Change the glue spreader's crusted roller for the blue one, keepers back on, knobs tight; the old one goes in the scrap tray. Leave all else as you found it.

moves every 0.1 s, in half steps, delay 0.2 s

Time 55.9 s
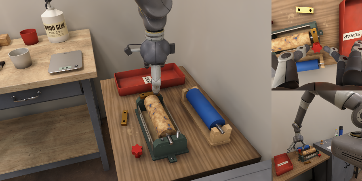C536 R512611413500600500526500597045t500465676i530620661m500533678r470622660e454468381

R500500500500616500500r500504496
R499500502500616500500
R500500500500616500500
R500500500500614500500r500505496
R500500500498614499500
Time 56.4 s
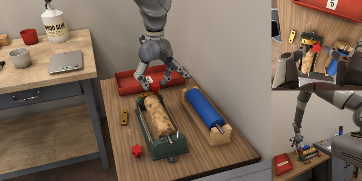C536 R512611413500600500598500518045t500465676i530625657m500533678r470621660e447470392

R500500500498614499500r500503497
R500502500500616500500e469520547
R498502499501616498500
R500500500500614500500
R500500500500614500500
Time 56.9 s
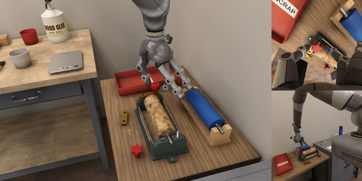C536 R512611413500600500559500419045t500465676i530625657m500533678r470625656e439475404

R500500500498616499500
R500500500498616499500
R500500500500614500500
R501502498500612500500
R501502498500612500500
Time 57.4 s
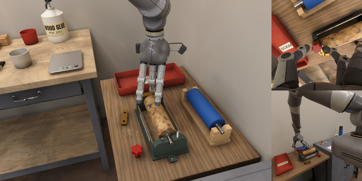C536 R512611413500600500454500411045t500465676i530625657m500533678r470625656e432483415

R500500500500610500500
R498500499500608500500
R500500500498576499500e479536525
R500500500498530499500
hold
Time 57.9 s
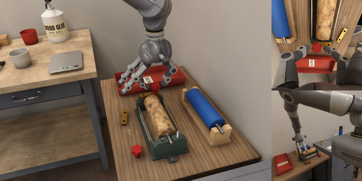C536 R512611413500600500401500488045t500465676i530625657m500533678r470625656e426494423

hold
hold
hold
R500502500
hold
hold
